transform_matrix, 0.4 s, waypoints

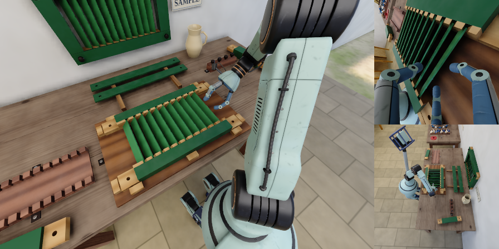R 323 -181 54, 8 75 -66, -7 -65 -75, 61, tips 0 -40 147, 33 19 147, -33 19 147. Base. Head -37 56. Camera 34 167 517, 45 -33 -83, -60 -80 0
matrix: 0.994 -0.065 0.084 0.323 -0.106 -0.653 0.750 -0.181 0.006 -0.754 -0.656 0.054; gripper: 0.061; thumb: 0.000 -0.040 0.147; index: 0.033 0.019 0.147; middle: -0.033 0.019 0.147
base: 0.000 0.000 0.000
head: -0.641 0.981

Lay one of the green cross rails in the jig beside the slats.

matrix: 0.997 0.018 0.078 0.320 -0.043 -0.697 0.715 -0.133 0.067 -0.716 -0.694 0.095; gripper: 0.102; thumb: 0.000 -0.058 0.147; index: 0.051 0.030 0.146; middle: -0.051 0.029 0.147
head: -0.639 0.981
